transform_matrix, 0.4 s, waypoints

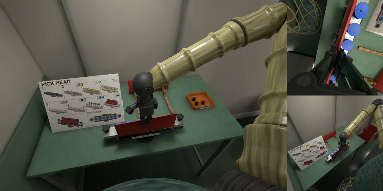R 487 -190 1034, 4 -6 -100, 98 -19 5, 6. Base. Head -22 44. Camera 126 -32 1576, 67 -27 -70, -38 -93 0
matrix: 0.193 0.980 0.039 0.487 0.980 -0.191 -0.060 -0.190 -0.052 0.050 -0.997 1.034; gripper: 0.006
base: 0.000 0.000 0.000
head: -0.384 0.768

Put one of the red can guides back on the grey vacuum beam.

matrix: 0.194 0.980 0.039 0.487 0.980 -0.191 -0.061 -0.189 -0.052 0.050 -0.997 1.028; gripper: 0.000
